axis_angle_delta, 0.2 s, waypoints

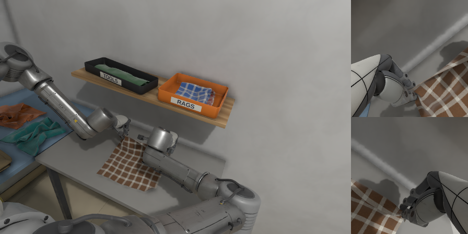R 702 -131 91, 16 0 -99, 99 1 16, 0, tips 17 41 134, 28 51 135, 6 51 136, -11 52 132. L 684 94 92, 16 7 -98, -99 1 -16, 0, tips 17 -43 135, 27 -52 135, 7 -54 137, -12 -51 132. Base. Camera 62 -352 752, 78 25 -57, 38 -91 13

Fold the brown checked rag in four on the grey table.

right position: -1.9 -0.1 0.6; rotation: -0.37 0.93 -0.05 0.1; gripper: 0.0; thumb: 0.2 2.1 -0.8; index: -0.6 -1.1 -0.5; middle: 0.0 -0.7 -0.3
left position: -2.0 -0.1 0.6; rotation: 0.52 -0.85 0.00 0.5; thumb: 0.3 -2.5 -1.0; index: -0.6 1.2 -0.6; middle: -0.2 1.0 -0.5
